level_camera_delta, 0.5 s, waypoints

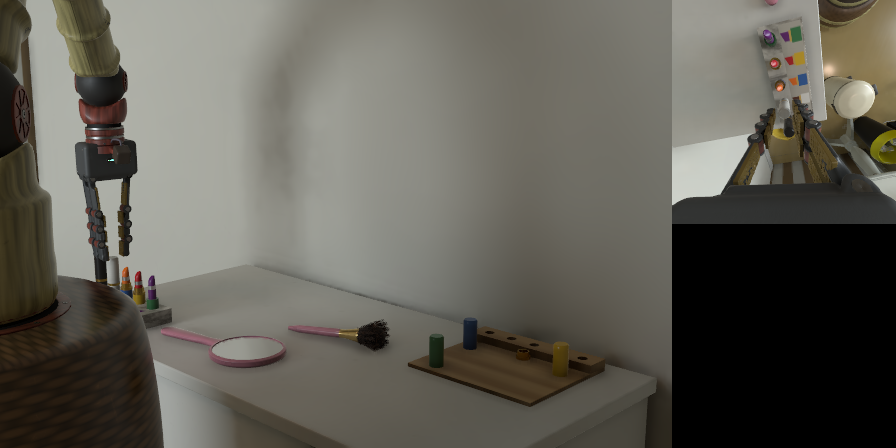R -385 365 1562, 1 100 0, -82 0 -57, 28. Base. Camera 477, 0 21 98, 100 1 0

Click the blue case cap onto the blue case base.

R582466467500498500500 B500500500
